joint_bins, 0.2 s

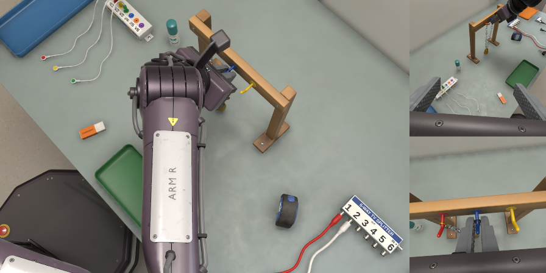R joints 56 78 -72 115 -48 -40 -54, 529 -358 258, 61 -16 -78, -26 -97 -1, 9. L joints 42 62 -24 141 -68 -1 -90, 402 69 443, 35 -69 -63, -91 -42 -5, 110. Torso joints 880. Camera 232 -523 1005, 22 17 -96, 52 -85 -3

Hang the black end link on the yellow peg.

128 131 129 133 125 127 132 13 128 128 128 128 128 128 128 255 128
